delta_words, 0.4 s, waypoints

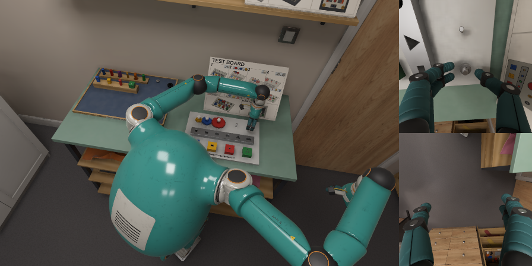R 531 811 287, 0 100 0, 17 0 98, 126, tips 0 -75 146, 12 74 147, -12 74 147. L 328 971 798, 1 100 2, 28 -2 96, 37, tips 0 26 145, 12 -28 147, -12 -29 147. Base. Camera 1824, 4 80 60, 100 -5 0

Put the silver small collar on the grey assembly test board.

R right 0i500500500m500500500 L left 96 up 30 away 6 tipaway 0 close 2t500500499i500503500m500503500 B500500500
